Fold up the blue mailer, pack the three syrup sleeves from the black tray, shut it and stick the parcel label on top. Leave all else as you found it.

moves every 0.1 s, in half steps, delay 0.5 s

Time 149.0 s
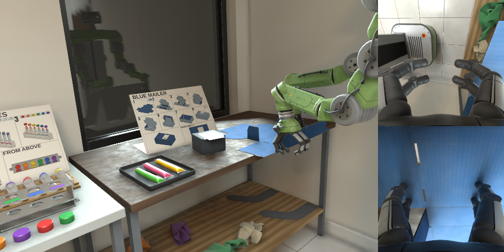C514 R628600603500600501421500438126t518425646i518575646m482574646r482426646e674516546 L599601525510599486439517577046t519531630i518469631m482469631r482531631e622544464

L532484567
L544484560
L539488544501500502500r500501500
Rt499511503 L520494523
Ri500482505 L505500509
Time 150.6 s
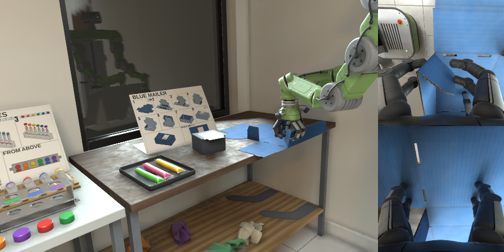C514 R628600603499600501421500438126t518425646i518575646m482574647r482426647e675516546 L607595557499600500438499579037t519520630i518467631m482468631r482532631e623537482

L503502498t500489496i500515494m500515494r500486495
L503502498t500494500i500513496
L503504498i500513494r500485495
Ri500480506m500493503 L503506498
Lt500498499i500510494m500510494r500490495
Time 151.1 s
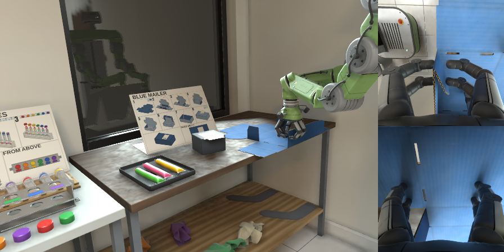C514 R628600603499600501421500438126t518425646i518575646m482574647r482426647e675516546 L608595556499600500438499579010t519513625i518487623m482487623r482512622e624538481

Lt500502501i500505497m500505497r500495499
Rt499513505 Lt500505503i500499500m500500499r500500502
Lt500507504i500496502m500496501r500503503
Lt500502501i500498501m500498501r500501501
Lt500496497i500501500m500501500r500499498
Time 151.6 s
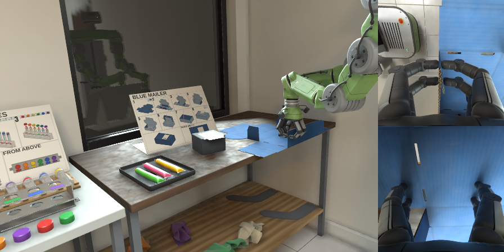C514 R628600603500600501421500438126t518426646i518575646m482574646r482426647e674516546 L609594555499600501438499578001t519506624i518489625m482489625r482512624e624538480

Rt499513504 Lt500496497i500502499m500502500r500499498
Lt500499498i500500499m500500499r500500498
Lt500502500m500499500r500502499
Ri500479507 Lt500503500i500498500m500497500r500502500
Lt500512504i500489502m500489502r500511502
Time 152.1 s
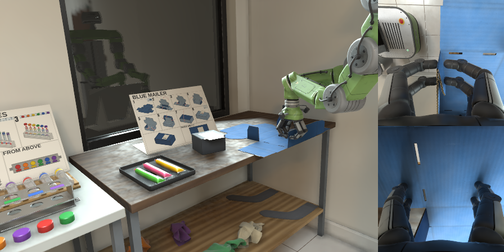C514 R628600603500600501421500438126t518426647i518574646m482574647r482426647e674516546 L610595555499600500438499578009t519512628i518487626m482487626r482514627e624538480

Rt499512503 Lt500518504i500480504m500480504r500520507
Ri500479506m500494503r500505502 Lt500519507i500472511m500477511r500529514
Lt500517512i500476518m500479518r500535519
Lt500517516i500482515m500483515r500523514
R512536489t500509501i500488501m500493500r500506500 L499484503t500518513i500486509m500484509r500514507
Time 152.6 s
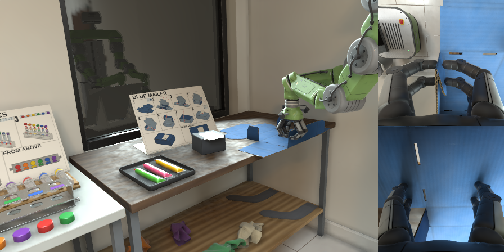C514 R628600603500600501421500438126t518426647i518575646m482574647r482426647e674516546 L610595555499600500438499579008t519510625i518486626m482486626r482515625e624538480

R512514489t500512501i500487500m500489500r500511500 L499444503t499519507i500487503m500484503r500508502
R516486488499494498500t500514501m500488500r500513500 L499416505500492500500t499522502i500484501m500486501r500511500
R521454488500484500500t500513501i500487501m500487501r500514501 L496414509500476500500t500519501i500484501m500483501r500510501
R527418491501474502500t500507500i500488500m500488500r500512500 L493430511500458500500t500517500i500485500m500485500r500512500
R537394488500464500500t500505500i500489500m500489500r500512500 L489456513499442498500i500490500m500489500
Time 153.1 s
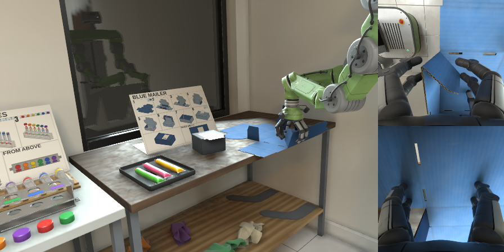C514 R628600603499600501421500438126t518426646i518574647m482574647r482426647e675516546 L609595555499600500438499579066t519536639i518454643m482457643r482554645e624538480

R549396486500452500500t500504500i500489500m500489500r500512500 L485480518499432498500t500505500m500494500
R566414483497438499500t500505500i500489499m500489500r500512498 L482494522500430500500t500503500
R584444477494428501500t500507499i500489495m500489496r500512493 L483498523501430502500t500503499
R595472473492424502500t500508499i500488490m500489492r500513488 L484500521500430500500t500502499
R602490469490422503500t500509499i500487485m500488486r500512486e528506481 L484500521500430500500e490490522
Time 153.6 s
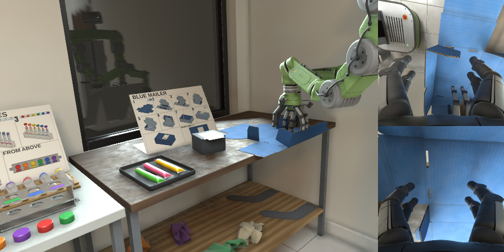C514 R632592602500600500428500431102t518441647i518559647m482559647r482442647e679516542 L608578557499600500426499568120t519567647i518431647m482432647r482569647e623534483

R604496468490420503500t500509496i500495492m500490487r500504493 L484500521501430502500
R605504463492422502500t500509492i500496493m500496493r500503495 L482506522501430502500
R604514452492426498500t500510489i500498497m500498496 L481514523503430501500
R598528442492430493500t500508491 L481532520503438501500
R587544434492438491500t500504495m500499499 L484554516503456501500
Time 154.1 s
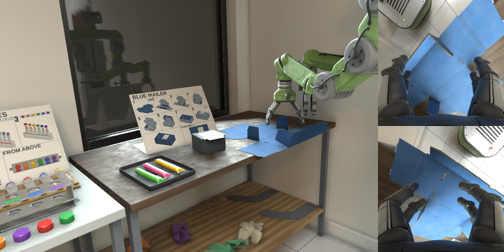C514 R650573597498600497475497403074t518450646i518540642m482541643r482462640e691514533 L604575563500600499401500512126t518574646i518426647m482426647r482574646e621528489

R566562439494452490500t500502496 L488570511500472500500
R536576459492472491500t500502496e508544474 L491576508500484500500e495498507
R511584480490486490500t500506500i500490497m500489497r500510497 L493568504503492501500
R495588491491496492500t500499502i500501500m500499500r500499500 L497556499503496501500
R492572493494500494500t500500499i500502500m500502500r500498500 L500544496
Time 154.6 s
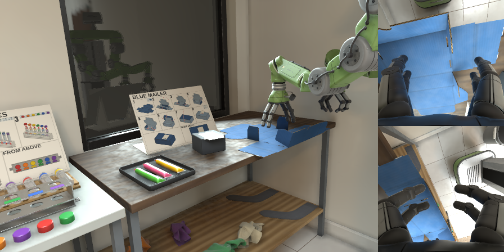C514 R676576587502599490541490409050t518465636i518531631m482532631r482469631e702519521 L599579569500600499412499452126t518574646i518426647m482426647r482574646e618525495

R495538496498500497500 L502538492
R498508497i500502501 L502534492
L503536489
L504544486t500499501
hold
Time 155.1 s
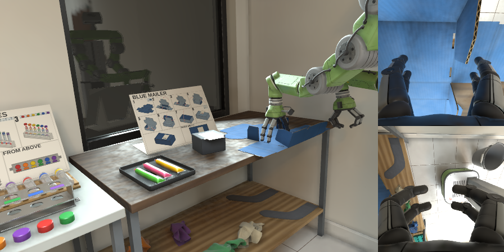C514 R685595578513598483560479423041t518470633i518526629m482526629r482474629e704529516 L597596572500600499421499438126t518574646i518426647m482426647r482574647e617525498

hold
Lt500497502
hold
Lr500498501
Lt499496501
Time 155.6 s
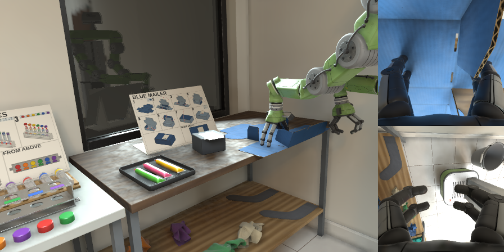C514 R685600576514597483560478423047t518469630i518531631m482531630r482469630e704530517 L597600572499600502421500438126t519576646i518426646m482426647r482575646e617525498

R494502506 Li500501500
hold
Lt499495502i500502501
Lr500497502
hold
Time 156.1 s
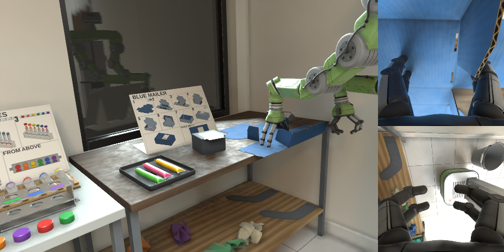C514 R685600576514598483560478423047t518469630i518531631m482531630r482469630e704530517 L597600572499600501421500438126t519576646i518425646m482426647r482575646e617525498

hold
R483502531501500502500 Lt499494502i500503502
R467504556505500504500 Lr500497501
R454504565508500507500
R447504556511500507500 Lt500494503m500501500
R438500545513500511500r500500501 Li500504502r500497501
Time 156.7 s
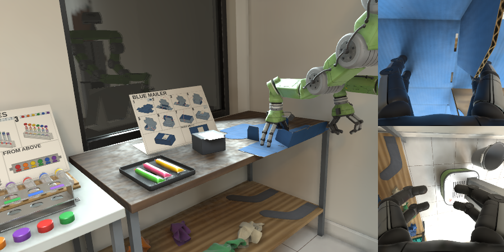C514 R684600577514598483560478423047t518469630i518531631m482531630r482469630e703530517 L597600572499600501421500438126t518575646i518425646m482426646r482575647e617525498

R431498533516500512500 Lt499493503
R428494518516500512500
R424492509513500511500
R424488500508500507500r500499500 Li500505501
R426484492505500504500 Lt499493502i500505502
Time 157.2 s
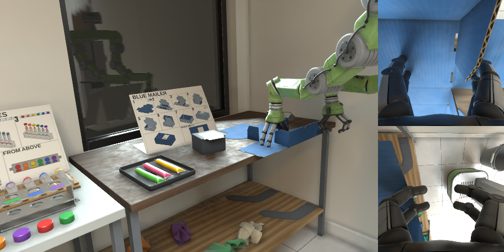C514 R675601589509599489561486422047t518469630i518531631m482531630r482469630e699530526 L597600572499600501421500438126t519575646i518425646m482426646r482575647e617525498

R431484480 Lt499492502m500501501
R438486473 Lr500496501
R461492481 Li500506502
Rm500499500 Lt499492503m500502501
R497502502r500500499
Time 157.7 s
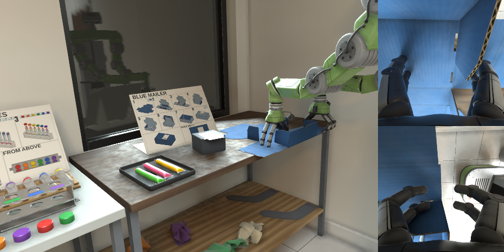C514 R656598592501600500561499421047t518469630i518531631m482531630r482469631e695530527 L597600572499600501421500438126t518575646i518425646m482426646r482574647e617525498

Ri500499499m500498500 Li500507503
Lt499491504i500507503
Lm500502501r500496502
Rr500501500 Lt499490504i500508503
R498504504 Lm500503501
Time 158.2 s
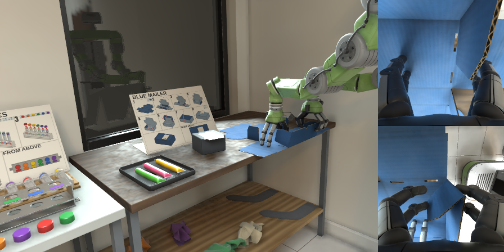C514 R646595587500600501562500421047t518469630i518532631m482532631r482468631e692529526 L597600572499600501421500438126t518575646i518424646m482425646r482574646e617525498

Rr500502500
Rm500498500
hold
Ri500499500 Lt499489504i500509504
R494502501t500504500i500499500m500499500r500500501
R491502496t500510500i500500501m500500499r500499500 Lm500503502
R490500494t500512500i500501500m500500499 Lt499489503
R493500495t500511500i500501500m500500499 Li500510504
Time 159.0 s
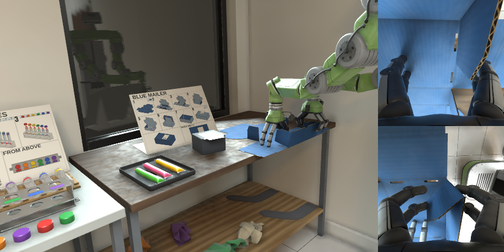C514 R646596587500600500562500421047t518469630i518532630m482532631r482468630e692529526 L597600572499600501421500438126t518575646i518425646m482425646r482574646e617525498

R496500498t500507500m500500501 Lr500496502
R498502497t500495500i500497499m500497500r500504499 Lt499488504
R501502497t500499497i500486495m500487495r500514495 Lm500504502
R501502497t500506494i500476489m500476489r500525489 Li500511503m500504501
R502502499t500515491i500472485m500471484r500529485
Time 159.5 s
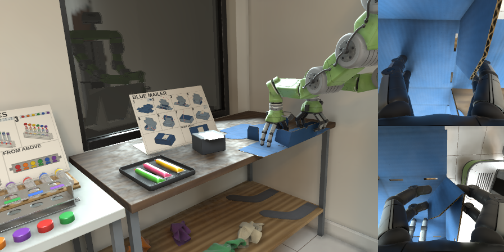C514 R645595586500600500561500421037t518479630i518532631m482532630r482467631e692529526 L597600572499600501421500438126t518575646i518425646m482425647r482574647e617525498

R500500500t500511494i500480490m500480489r500520490
R502500499t500511496i500485495m500485494r500514495 Lt499487504i500511504
R501500497t500507500m500486495
Rt500507499r500515494 Li500512504
R500506500t500506497i500487492m500486492
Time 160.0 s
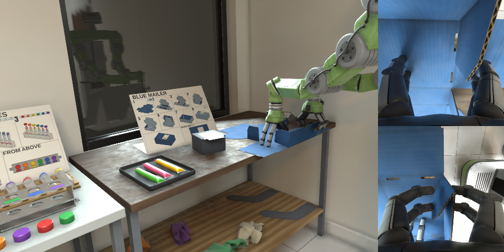C514 R646595585500600500562500421017t518484626i518517625m482517625r482483625e693529525 L597600572499600501421500438126t518575646i518425646m482426647r482574647e617525498

Rt500503498i500491494m500490493r500511495 Lt499486504
Rt500499500i500496497m500495497r500505498 Li500513505m500505502r500495501
Rt500496502i500501500m500500499r500500501
Rt499483512i500511503m500511503r500489503
Rt499470514
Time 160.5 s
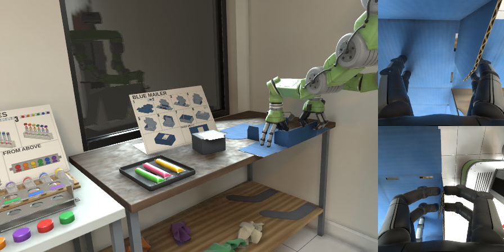C514 R646594584500600501561501421002t518493625i518511625m482511626r482488625e693529524 L597600572499600501421500438126t518575646i518425646m482425646r482574647e617525498

Rt499472510i500513504m500513505r500488503 Li500514505
Rt500480504i500511505m500514505r500485505 Lt499485505
Rt501495502i500504505m500505505r500489505
Rt501501501i500501504m500501504r500495504 Li500515505
Ri500500504m500499504r500504504 Lm500506502r500496502
Rt500503499i500502504m500501504r500507504
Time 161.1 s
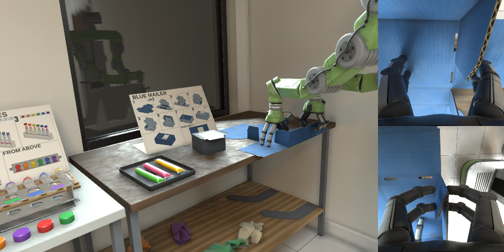C514 R647595583500600500561500421025t517477636i518518627m482518628r482481627e694529523 L597600572499600501421500438126t518575646i518425646m482425646r482574646e617525498

Ri500503504m500503504r500507504
Rt500502499i500504504m500504504r500507504 Li500515505r500495502
Rt500501498i500505503m500504503r500505503 L504544486t500484505m500506503
Rt500501499r500500504 Li500516506
Rr500491504
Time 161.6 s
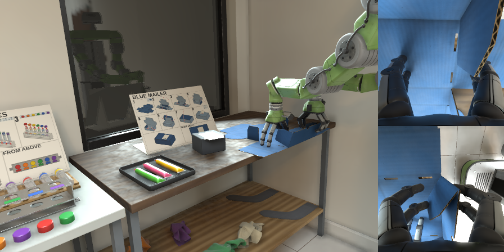C514 R647595583500600500562500421049t518461640i518526634m482527635r482469634e694529523 L597600572499600501421500438126t518575646i518425646m482425646r482574646e617525498

Rt500499501i500501501r500483503 Li500516505
R497482502t500497503r500485501 Lt499483505
R497446502t500495504r500490498 Li500517505
R494422510501506502500t500493504r500500497 Lr500495503
R490418519502520503500t500494503r500506498 Li500517505
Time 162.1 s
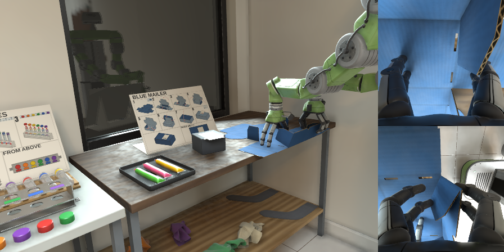C514 R647595583500600500562500421052t518464638i518532639m482532640r482476640e694529523 L597600572499600501421500438126t519575646i518425646m482426647r482574646e617525498

R483434535501540506500r500507499 Lm500506502
R475460553503560512500t500504502i500499503m500499503r500506503 Lr500495502
R471482563506574515500t500509502i500497503m500497503r500506503
R469492566507578517500t501510502i500496503m500496503r500506503 Li500517505
R467498567507578517500t501508501i500498503m500498503r500503503
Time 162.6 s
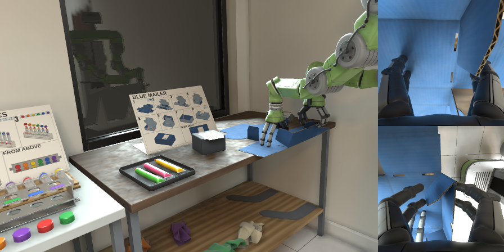C514 R646585584499600501560501420058t518459642i518533640m482533640r482459641e694526523 L597600572499600501421500438126t519575646i518425646m482426647r482574647e617525498

R465500571506578519500t501505501i500500503m500500503r500501503
R457506578506578522500r500499503 Lr500494501
R447514588505576525500 Li500518505
R438524598504574528500m500500501
R435534600505572529500
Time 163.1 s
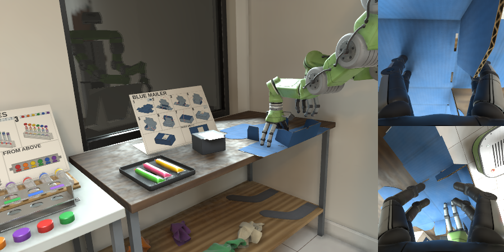C514 R641574596491599508511509401052t518463646i518531643m482531643r482469643e690521530 L597600572499600501421500438126t518575646i518425646m482426647r482574647e617525498

R443544586505558525500
R459556561503534514500 Lr500495502
R473564537502514508500
R482566522502504503500
R489556513
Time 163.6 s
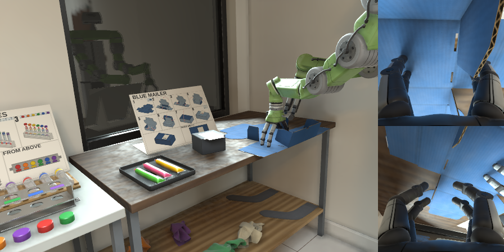C514 R629576617481596521443507418047t519468646i518531646m482531646r482469647e683518541 L597600572499600501421500438126t518575646i518425646m482426647r482574646e617525498

R491534508 Lt499482505
R495518503
hold
R498506501 Li500519506
hold
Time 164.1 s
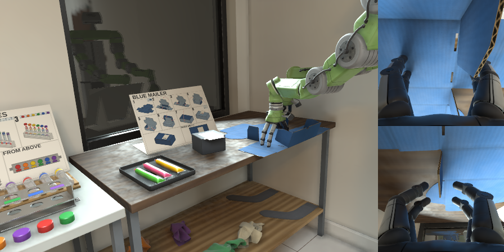C514 R619589632477593529421500438047t519468646i518531646m482531647r482469647e676516552 L597600572499600501421500438126t518575646i518426646m482426647r482574646e617525498

hold
Lr500496503
hold
Lm500505502
R498506501 Lr500495502
hold
R497504502 Lt499483505r500495501
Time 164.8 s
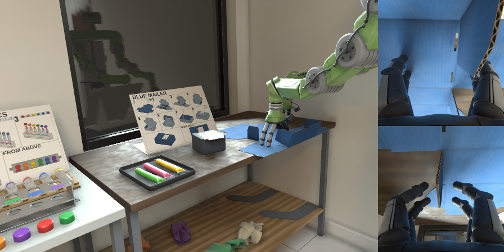C514 R619594632477593530421500438047t519468646i518531646m482531647r482469647e675516553 L597600572499600501421500438126t518575646i518426646m482426647r482574646e617525498

hold
Rt500510500i500491500m500491500r500508500
Rt500515500i500490501m500488500r500512500 Lm500505501
Ri500489501m500487500r500512500
Ri500491500m500487499r500513499 Li500520506
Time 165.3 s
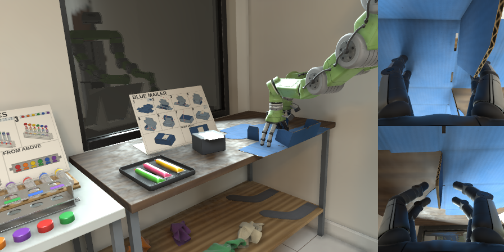C514 R619594632477593530421500438047t519468646i518531646m482531647r482469647e675517553 L597600572499600501421500438126t518574647i518426646m482426647r482574647e617525498

Rm500487498r500513498
Rm500486497r500513497
Ri500498500m500488497r500512497
Lm500504502
hold
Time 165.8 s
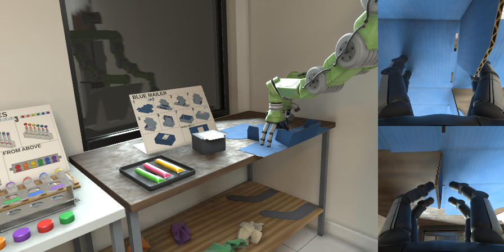C514 R618594632477593530421500438026t519481647i518523647m482522647r482478647e675517553 L597600572499600501421500438126t518574647i518426646m482426646r482574647e617525498

hold
R507502489 Lm500504502
R517498477
R518486476504500502500 Lt499484505
R516476479505500504500m500496498r500505498 Lm500504502
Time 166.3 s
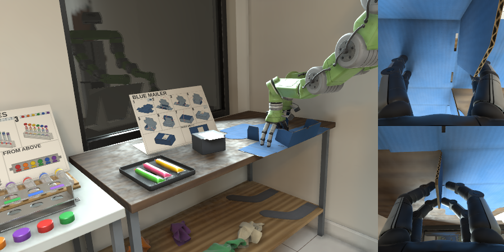C514 R618594632477593530421500438017t519483646i518517647m482506645r482493645e675517553 L597600572500600501421500438126t518574647i518426646m482426646r482574647e617525499

R517476477505500504500m500493496r500508496
R519478473506500503500m500490495r500512494
R520480470507500505500m500488493r500515493
R522484469506500506500m500486492r500516491 Li500520506
R523490468505500504500m500485491r500516491
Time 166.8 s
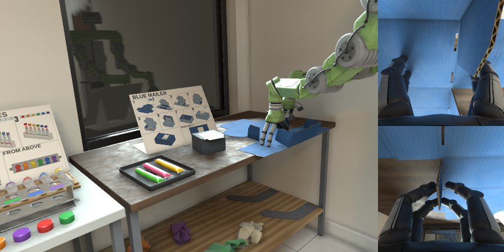C514 R621591628475592532421500438017t519483646i518516647m482506645r482494645e679520548 L597600572500600501421500439126t518574647i518426647m482426647r482574647e617525498

R522494466505500504500m500493497r500508496
R523500464507502505500m500496498r500504498
R523506464507504505500m500497499r500502499
R523512464507506505500m500497499r500503499
R524516465507506505500m500495498r500505498
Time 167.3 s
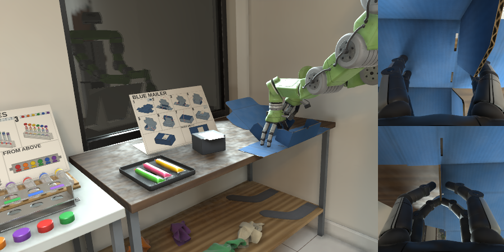C514 R626584622471588537421500438017t519483646i518516647m482505644r482496644e687525536 L597600572500600501421500438126t518574647i518426647m482426647r482574647e617525498

R522520466505506504500m500493497r500507497 Lt499485505
R518522471505506504500m500491496r500508496
R511520482m500489495r500510495 Lm500503501
R505516493m500494498r500506497
Rm500497499r500504498
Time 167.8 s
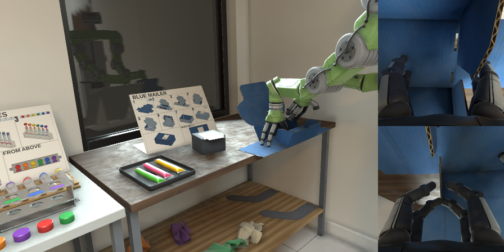C514 R632583613468583545419500441017t519483646i518516647m482505644r482495644e695529524 L597600572500600501421500438126t518574647i518426647m482426647r482574647e617525498

R500512500499500498500r500503499
Rm500496498
Rm500494497r500505498
R498510504m500492496r500507497 Lt500486504
Rm500490495r500509496 L504542486i500520505
